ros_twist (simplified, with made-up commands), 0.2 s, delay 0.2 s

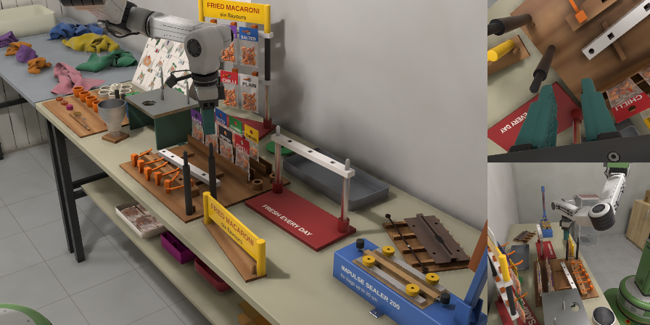R 607 -7 223, 1 -2 -100, 27 96 -1, 28. Base. Camera 41 -1386 882, 39 80 -46, 90 -44 -2

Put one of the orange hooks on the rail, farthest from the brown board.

twist: {linear: {x: -0.073, y: 0.077, z: -0.178}, angular: {x: -0.01, y: 0.02, z: 0.73}}
gripper: {position: 0.028}
cmd_vel: {linear: {x: 0.000, y: 0.000}, angular: {z: 0.00}}
